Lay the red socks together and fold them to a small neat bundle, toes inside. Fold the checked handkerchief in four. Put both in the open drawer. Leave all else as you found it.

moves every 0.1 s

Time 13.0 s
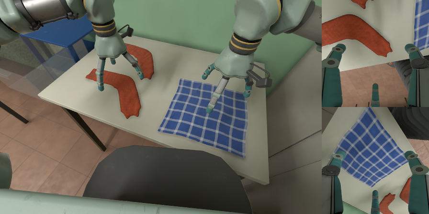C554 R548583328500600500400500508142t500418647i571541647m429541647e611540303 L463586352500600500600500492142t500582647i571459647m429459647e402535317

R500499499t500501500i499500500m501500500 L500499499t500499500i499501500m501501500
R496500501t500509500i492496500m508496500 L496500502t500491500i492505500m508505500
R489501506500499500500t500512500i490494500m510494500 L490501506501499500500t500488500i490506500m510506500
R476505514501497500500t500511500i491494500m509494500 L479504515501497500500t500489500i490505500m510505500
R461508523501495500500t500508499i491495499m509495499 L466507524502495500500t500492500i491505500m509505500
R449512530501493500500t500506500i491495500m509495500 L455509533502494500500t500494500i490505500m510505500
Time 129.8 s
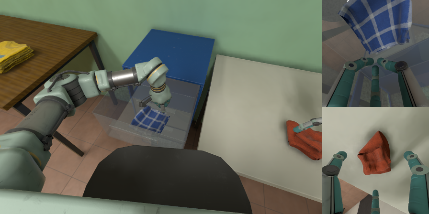C554 R633605304500600500599500485142t500420647i569540647m431540647e646548235 L502638355513599511408508538011t500514646i512494646m489493646e428580324

L449517519
L451521518
L461524515
L470526511
L480525508
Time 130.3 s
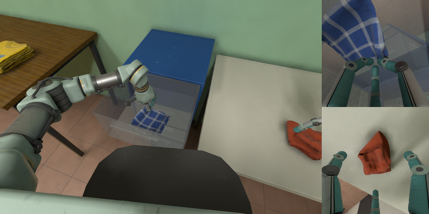C554 R633605304500600500599500485142t500420647i569540647m431540647e647548234 L485647362513599510408508538011t500514646i512494646m489493646e417583319

L485522506
L489518504
L492515503
L495511501
L498507500
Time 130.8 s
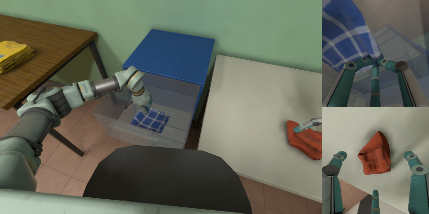C554 R633605304500600500599500485142t500420647i569540647m431540647e647548234 L480655364513599510408508538011t500514646i512494646m489493646e415587317

L499499499
L499492499i500500501
L499480499
L499470499
L497459496
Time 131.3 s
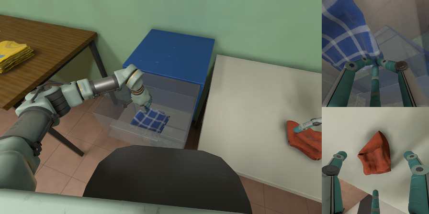C554 R633605304500600500599500485142t500420647i569540647m431540647e647548234 L480651364513599511408508538011t500514646i512494647m489493646e415585317

L494451493
L490443488
L487438483
L484435479
L483434477
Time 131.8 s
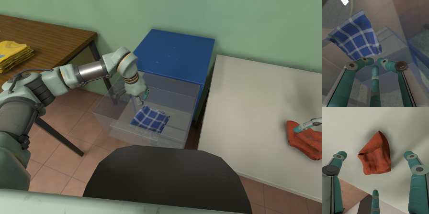C554 R633605304500600500599500485142t500420647i569540647m431540647e647548234 L477630359513599511408508538011t500514646i512494647m489493646e407573319

L482434479
L480435481498501501500
L477438489497505504500
L473442497495508507500
L467449504493511510500
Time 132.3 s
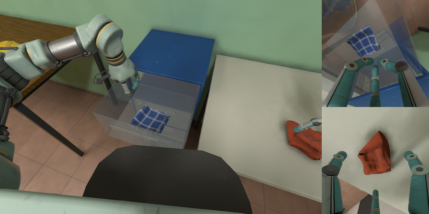C554 R633605304500600500599500485142t500420647i569540647m431540647e647548235 L470607353511599509409507540011t500514646i512494647m489493646e400557318

L461456507492512511500
L453467501494510509500
L445477493496507506500
L440486484
L439492480
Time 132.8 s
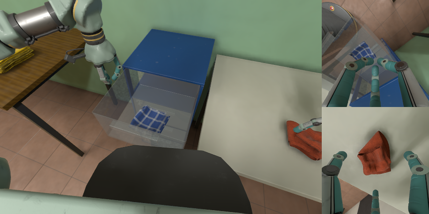C554 R633605304500600500599500485142t500420647i569540647m431540647e647548234 L450592353500600500415500552011t500514646i512494647m489493646e392543313

L449495482
L463498486
L479498492
L490499496
hold
